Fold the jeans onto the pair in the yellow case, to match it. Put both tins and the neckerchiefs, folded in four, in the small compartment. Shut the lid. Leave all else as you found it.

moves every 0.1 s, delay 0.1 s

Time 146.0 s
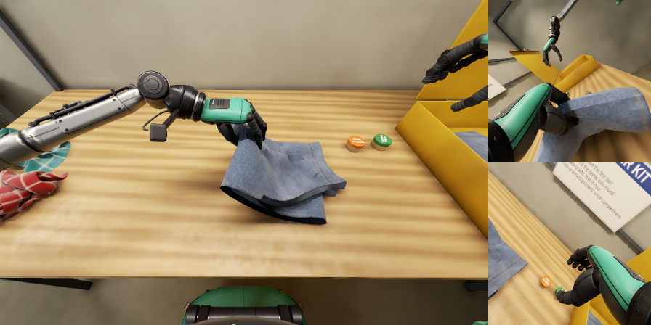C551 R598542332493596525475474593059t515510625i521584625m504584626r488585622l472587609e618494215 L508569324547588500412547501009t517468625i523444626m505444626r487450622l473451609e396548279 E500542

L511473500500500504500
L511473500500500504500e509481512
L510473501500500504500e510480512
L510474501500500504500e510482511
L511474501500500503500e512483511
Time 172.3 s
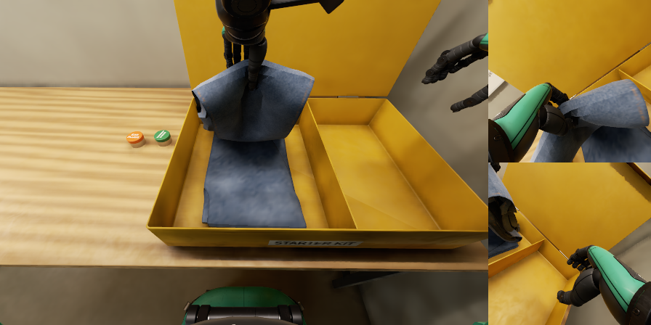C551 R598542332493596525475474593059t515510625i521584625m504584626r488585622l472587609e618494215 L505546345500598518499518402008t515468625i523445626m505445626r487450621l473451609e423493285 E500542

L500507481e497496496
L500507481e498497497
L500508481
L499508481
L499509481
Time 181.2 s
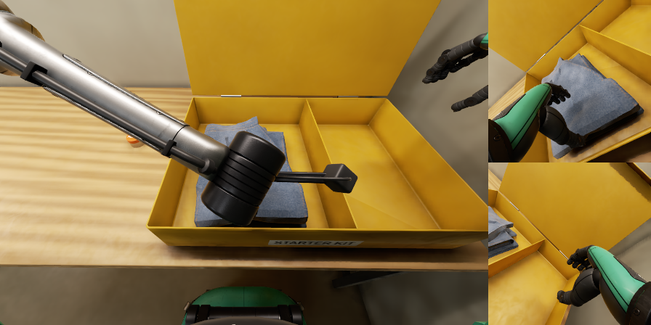C551 R598542332493596525475474593059t515510625i521584625m504584626r488585622l472587609e618494215 L505578300500600500496500400086t515504624i521403625m503403625r488402622l473403606e425496288 E500542

L495477509500506500500
L493479508500506500500
L492482508500507500500
L490485506501507500500e478498488
L487486506502507499500e475499485
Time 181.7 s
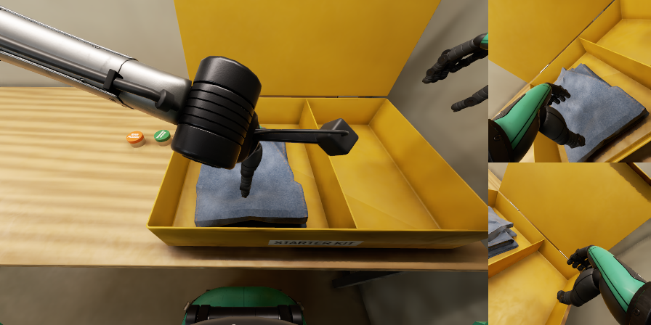C551 R598542332493596525475474593059t515510625i521584625m504584626r488585622l472587609e618494215 L502567304500600500484500401086t515503624i521403625m503403625r488402622l473403606e414495282 E500542

L483487507503508499500
L480487508503508499500
L477487510503508499500
L474488511502507499500
L471489512502507499500
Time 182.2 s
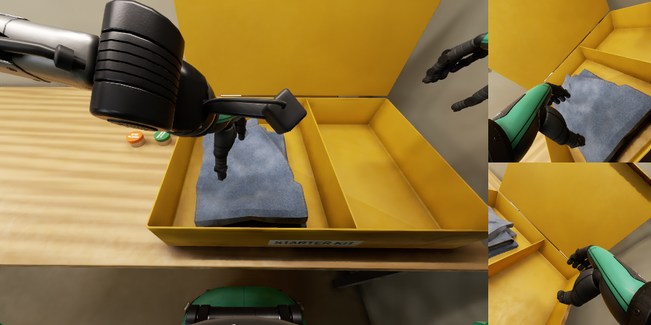C551 R598542332493596525475474593059t515510625i521584625m504584626r488585622l472587609e618494215 L492560309502600505470506405086t515503624i521403625m503403625r488402622l473403606e397500271 E500542

L468490513503508499500
L465490514503508499500e467522467
L462491514503508499500e471524465
L459492515503507499500e473528464
L456493516502507499500e477528464
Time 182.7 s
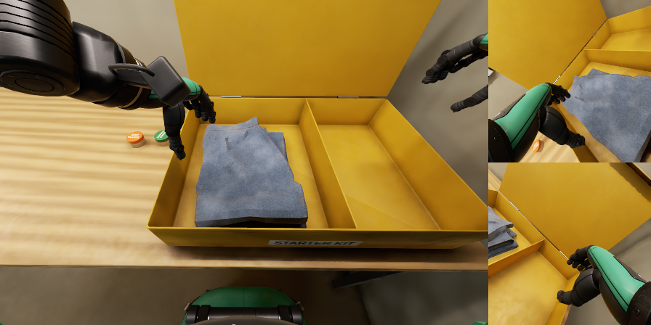C550 R598542332493596525475474593059t515510625i521584625m504584626r488585622l472587609e618494215 L474555316506599510457511411086t515503624i521403625m503403625r488402622l473403606e380514254 E500542

L454494517502508499500
L451495517503508499500
L448497516503508499500
L450498515503507499500
L469499510502505500500
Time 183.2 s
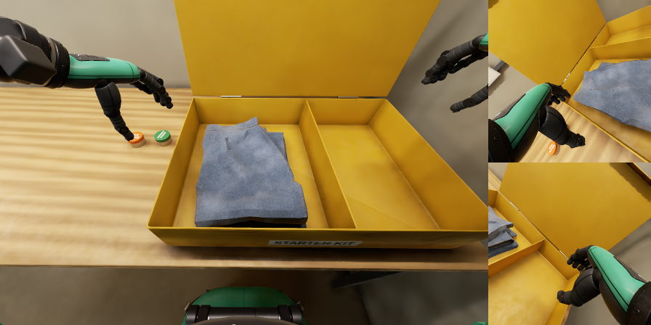C550 R598542332493596525475474593059t515510625i521584625m504584626r488585622l472587609e618494215 L448552325510599513445517418086t515503624i521403625m504403625r488402622l473403606e373527237 E500542

L489500504
hold
hold
hold
hold
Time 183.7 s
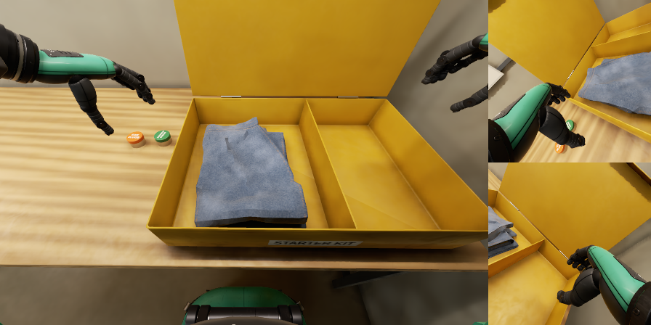C550 R598542332493596525475474593059t515510625i521584625m504584626r488585622l472587609e618494215 L442552327510598514442517420086t515503624i521403625m504403625r488402622l473403606e373528236 E500542

B500503500
B502512499
B503525499
B504537498
B506547498
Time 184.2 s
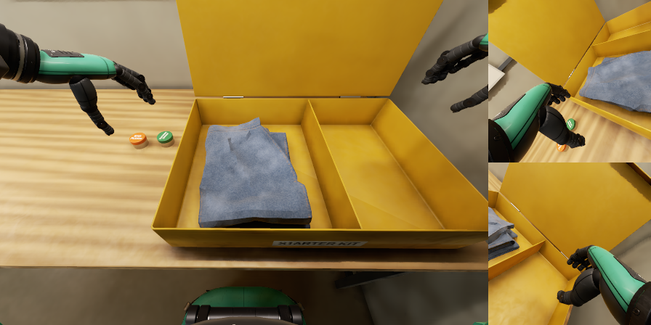C550 R598543332492596525475474593059t515510625i521584625m504584626r488585622l472587609e614494215 L442552327510599514442517420086t515503624i521403625m504403625r488402622l473403606e369528237 E500542

B507554498
B507556498
B507555497
B506551497
B505544498
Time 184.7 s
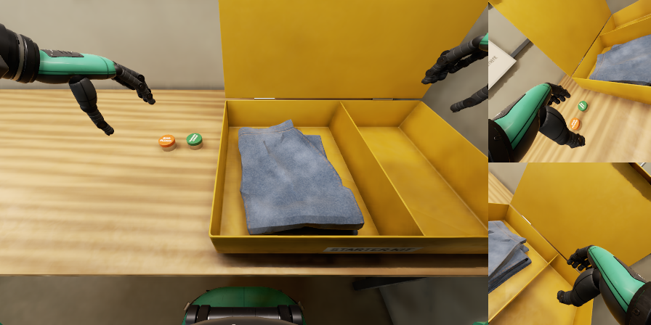C550 R598542332493596525475474593059t515510625i521584625m504584626r488585622l472587609e616494215 L442552327510598514442517420086t515503624i521403625m503403625r488402622l473403606e371528237 E500542

B504533499
B503521499
hold
hold
hold
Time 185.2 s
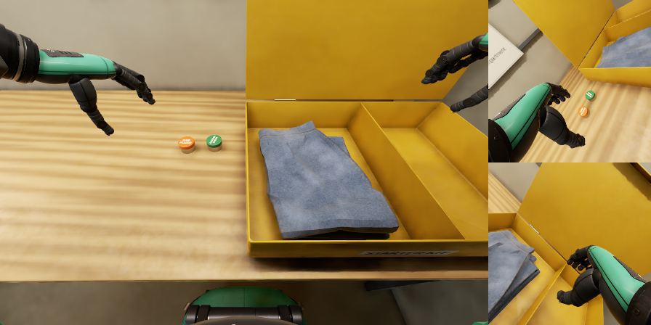C550 R598542332493597525475474593059t515510625i521584625m504584626r488585622l472587609e619494215 L443553327511598514442518420086t515503624i521403625m503403625r488402622l473403606e374528236 E500542

hold
hold
hold
hold
hold
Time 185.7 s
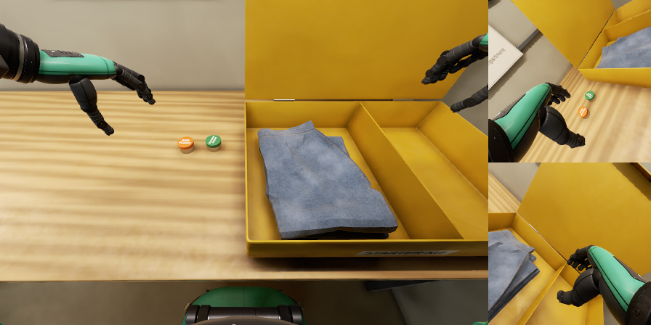C550 R598542332493596525475474593059t515510625i521584625m504584626r488585622l472587609e618494215 L443553327510598514442517420086t515503624i521403625m503403625r488402622l473403606e373528236 E500542

hold
hold
hold
Re508513499
Re514525499
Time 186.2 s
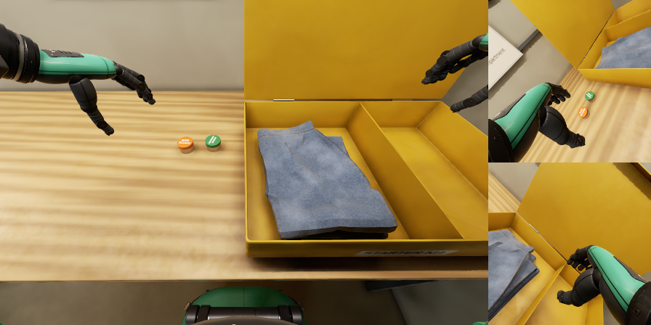C550 R598542332493597525475474593059t515510625i521584625m504584626r488585622l472587609e619496215 L442552327510598514442517420086t515503624i521403625m503403625r488402622l473403606e373528236 E500542

Re515530501
Re513530502
Re512531502
Re510529504
Re508527505
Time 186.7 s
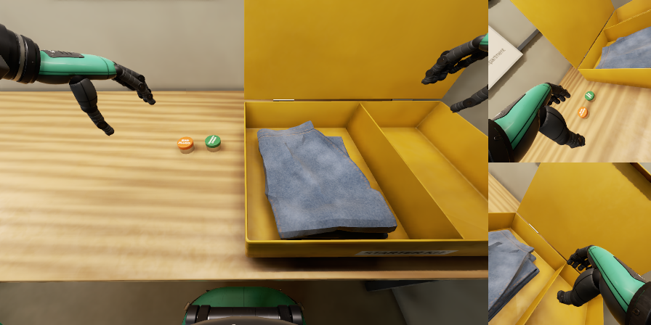C550 R598542332493596526475473593059t515510625i521584625m504584626r488585622l472587609e626512216 L442552327510598514442517420086t515503624i521403625m503403625r488402622l473403606e373528236 E500542

Re506523506
Re505522506
Re504520506
Re503517506
Re502513506
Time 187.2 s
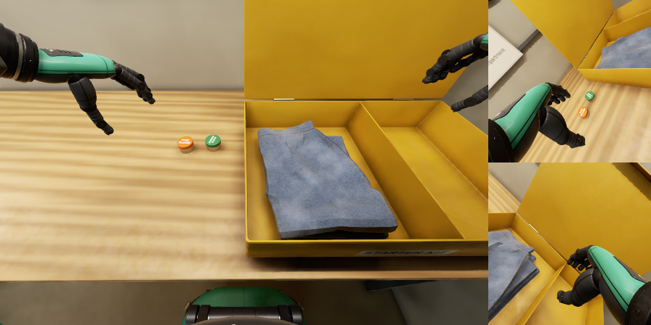C551 R598542332493596525475474593059t515510625i521584625m504584626r488585622l472587609e628523218 L442552327510598514442517420086t515503624i521403625m504403625r488402622l473403606e373528236 E500542

Re502513505
Re501511505
Re501509504
Re501510505
Re502511505
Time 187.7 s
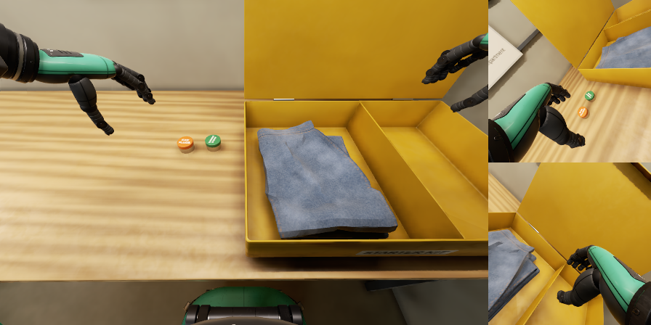C550 R598542332493596525475474593059t515510625i521584625m504584626r488585622l472587609e629529220 L442552327510598514442517420086t515503624i521403625m503403625r488402622l473403606e373528236 E500542

hold
R500499500e500508504 Le500499500
Re501508504
R500498500e500509504 Le500500500
Re499508504
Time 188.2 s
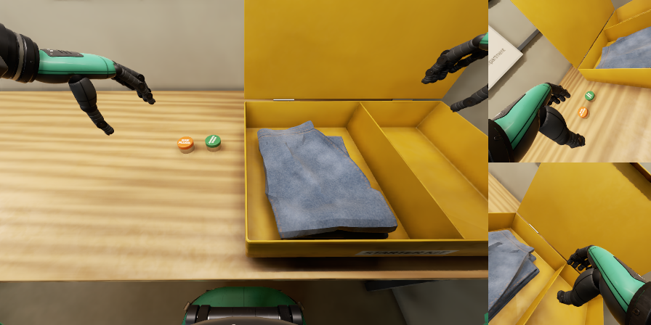C551 R598542332493596525475474593059t515510625i521584625m504584626r488585622l472587609e629534222 L442552327510598514442517420086t515503624i521403625m503403625r488402622l473403606e373528236 E500542

Re500508504 Le500500500
Re499509504
Re499508504
hold
hold
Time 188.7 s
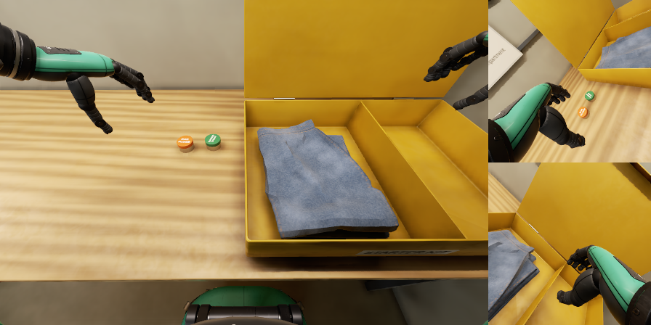C551 R598541331492596525475473593059t515510625i521584625m504584626r488585622l472587609e629537224 L442552327510598514442517420086t515503624i521403625m504403625r488402622l473403606e373527236 E500542

hold
R478505505499499499500t500499500i500501500m500501500r500501500l500501500 L485500500500498500500t500499500i500501500m501501500r500501500l499500500
R455510510498497499500t500498500i500502500m500502500r500502500l500502500 L471500500501495500500m501500500r500502500
R443511512497496498500 L464500500501494499500t500494501i500503500m500502500e498512481
R444511512497496499500t500498500i500502500m500502500r500502500 L464501500500495499500t500498500i500502500l500499500e498510482
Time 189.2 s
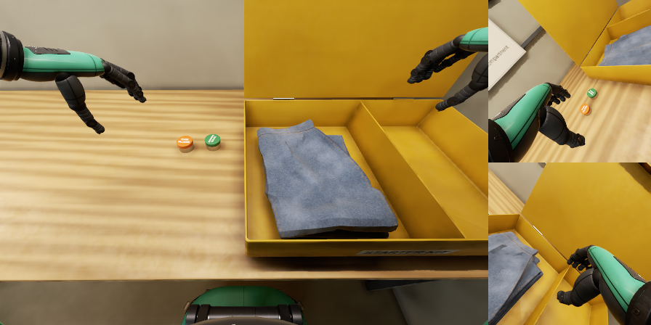C551 R586544334493597523472476593062t515509625i521585625m504586625r488586622l472589609e629531231 L435552327510598515446518418084t515503624i521404625m504403625r488404622l472405607e372532231 E500542

R446511512498496499500 L466500500500495500500t500495500i500502500r500501500l500499500e499508485
R448513511498496499500t500498500i500502500l500501500e493474532 L468501500500495500500t500500499m500502500l500501500e499509487
R449512511498496500500i500501500m500501500r500501500e488471535 L469499501501494500500t500501500r500502500l500501500
R449511511498496500500t500498500i500502500m500502500r500502500l500502499e485470535 L469499501501494500500t500501500i500501500m500502500l500501500
R448511511498496499500i500501500e482473537 L469500500501494500500
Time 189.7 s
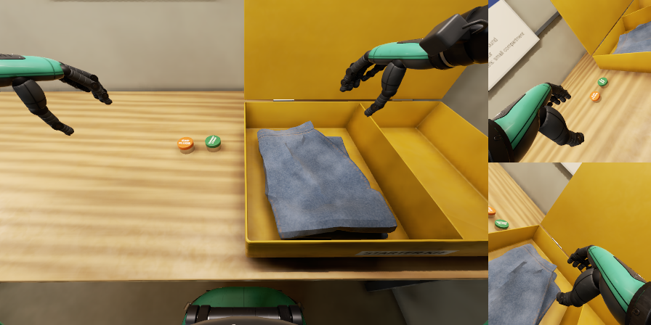C550 R558552341494598517465482592066t515507625i521587626m504587625r488588622l472589609e624517249 L417553328509598517455520413079t515500624i521406625m504406625r488405622l473408608e372537224 E500542

R449510511498496499500t500498500i500502500m500502500r500502500 L470500500501495500500t500498500i500502500m500502500r500502500
R450511510498496500500i500501500 L471500500501495500500t500495500i500502500l499497499
R451511510498496500500t500498500i500502500m500501500r500501500l500505499 L473500501500495500500t500499500l499497499
R451511510498496500500i500501500m500501500r500501500e468484536 L473500501500495500500
R450511510499497500500t500498500i500502500m500502500r500502500l500504498e465485534 L472499501501495500500t500501500m500501500r500501500
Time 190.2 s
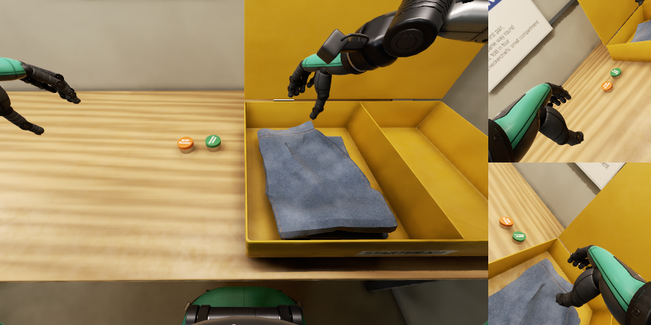C550 R531558346495599512458487590070t515504625i521590626m504589625r488590622l473590609e610507270 L401553328508598519464521409074t515497624i521408625m504408625r488408622l473408608e373540220 E500542

R449510509499497499500i500501500e462488533 L470499501501496500500
R447509509499497499500t500498500i500502500m500502500r500502500l500501500 L469500501501496500500t500499500i500501500l500499500
R447509510499498500500i500501500l500500501 L469500502501496500500
R448510510499498500500t500498500i500502500m500502500l500500501e456499527 L470500502501496500500r500501500l499500500
R449510510499497500500i500501500m500501500r500501500l500501499e455500523 L472500502501496500500m500501500
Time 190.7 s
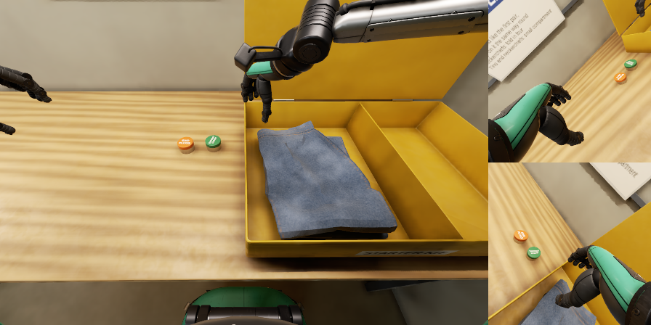C550 R503564351496600508453491588075t515502625i521592626m504592625r488592622l473593608e588503287 L385553329507597522471523407073t515497624i521409625m504409625r488408622l473407608e373541218 E500542

R450510509499497499500t500498500i500501500m500501500r500502500l500502499 L473500501501496500500t500499500i500501500l500501500
R452510509499498499500m500501500 L474500501501496500500
R455510509499498500500i500502500m500502500r500502500l499505498 L477499501501496500500r500501500
R459511507499497500500 L481499501501496500500m500501500
R463511507499497500500t500499500i500502500m500502500r500501500e463511508 L485499501501496501500t500499500i500501500
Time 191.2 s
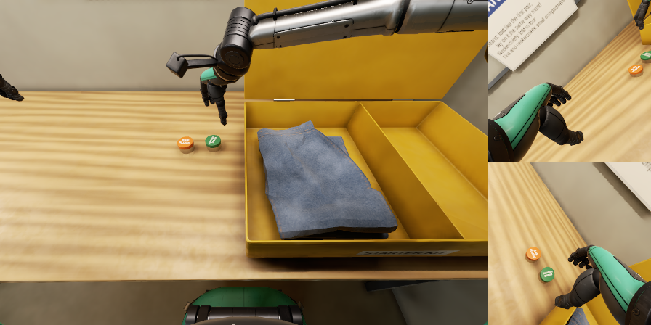C550 R477570356498600505449495586079t515500625i521594626m504594625r487595622l473593608e564508296 L371553330506597524478525406071t515496624i521410625m504410625r488409622l473408608e373540218 E500542

R468512506499498500500r500501500 L489499501501496501500l500502501
R472513506499498500500 L493500500501496500500
R477515505499498500500 L497500500
R480516504500498499500 Ll500499500
R482518503
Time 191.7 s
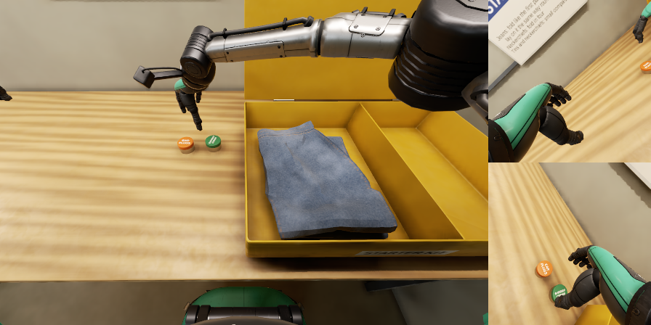C550 R461577359499600502445498583081t514499625i521595626m504595625r487596622l473594607e548516298 L366553331505597526483526405070t515496624i521411625m504410625r488410622l473410609e373540218 E500542

R483520503500499500500e482523502
R485521503499499500500e484528502
R487522502499499500500e485527501
R489524501e487526500
R492523501500499500500e490524499
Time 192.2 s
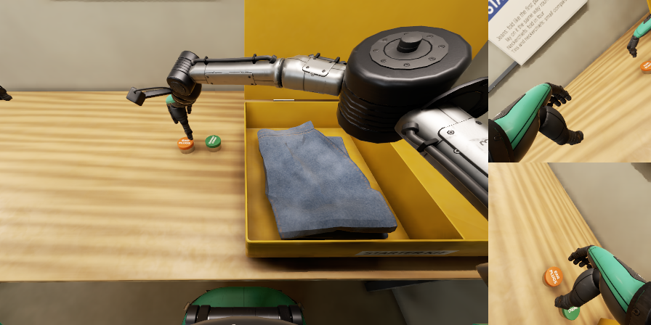C550 R453589360500600500443500582081t514499625i521595626m504595625r487596622l473594607e540529298 L367553330504597525483526405070t515495624i521411625m504410625r488410622l472408608e373540218 E500542

R496514500e493515500
R499504500500500500500
R501500500
hold
hold
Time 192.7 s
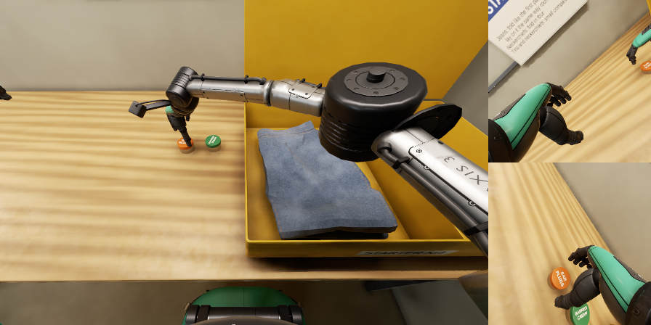C550 R451594360500600500442500582081t514499625i521595626m504595625r487596622l473594607e538533298 L367552330505597525483526405070t515495624i521411625m504410625r488410622l472408608e373540218 E500542

hold
hold
R501499500
hold
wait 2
R499506501e498508499
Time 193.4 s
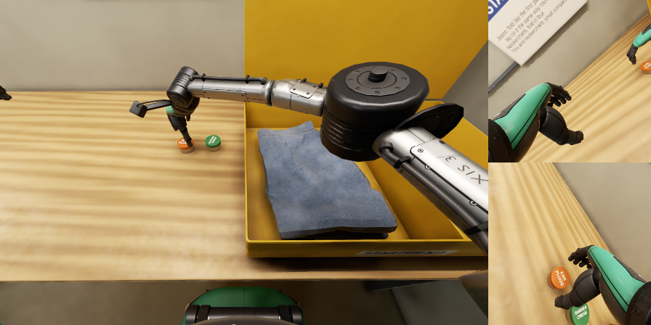C550 R452594360500600500442500582081t514499625i521595626m504595625r487596622l473594607e538533298 L367552330505597525483526405070t515495624i521411625m504410625r488410622l472408608e373540218 E500542

R499513502e496516499
R499516502e496519498
R499515501i500501500e497518498
R500514501i500499500m500499500e498515498
R500514500r500499500e498513498
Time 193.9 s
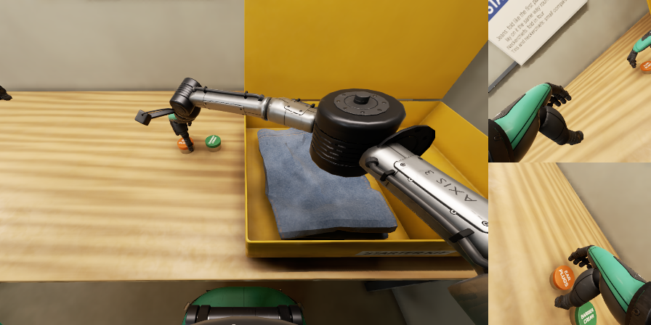C550 R451601361500600500442500582082t514499625i521596626m504595625r487596622l473594607e537542297 L367553330505597525483526405070t515495624i521411625m504410625r488410622l472408608e373540218 E500542

R500513500t501504500e498511498
R500512499t501501500e498510498
R500507500
Rt500498500
R501500500
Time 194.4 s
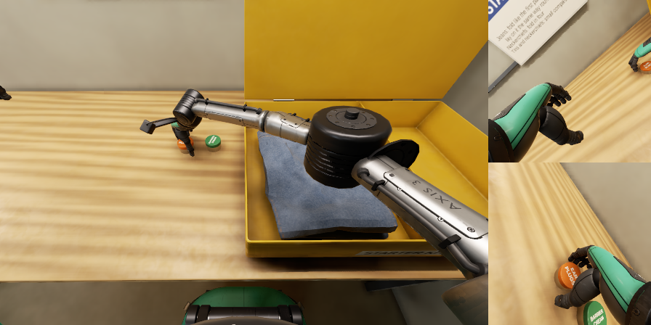C550 R451606361500600500442500582079t515500625i521594626m504595625r487595622l473595607e536546296 L367552330505597525483526405070t515495624i521411625m504410625r488410622l472408608e373540218 E500542

hold
Rt500502500i500498500m500497500r500498500l500499501
Ri500499500m500499500r500497500
Rt500508501i500497501m500498500
Rt499500500i499500500
Rt500505500i500498500m500498500
Rt500498499i500501499m500499500
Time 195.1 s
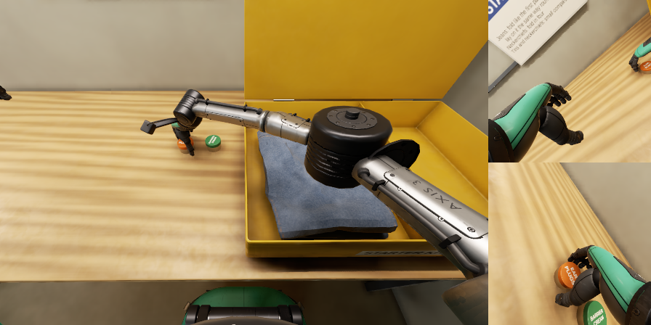C550 R451606361500600500442500582072t515504625i521592626m504592625r487592622l473593608e536546296 L367552330505597525483526405070t515495624i521411625m504410625r488410622l472408608e373540218 E500542

Rt501500500
Rt500497500i500500499
Rt500502500i500497500m500497500r500498500l500497501
Rt500502500i500498500m500499500r500497500
Rt500508500i500497501m500498500l500498501
Rt500499500
Rt500504500i500496500m500498500r500496500l500497501
Rt500500499i500499500m500498500r500498500
Rt500502500i500497500m500496500r500497500
Rt500504500m500497500
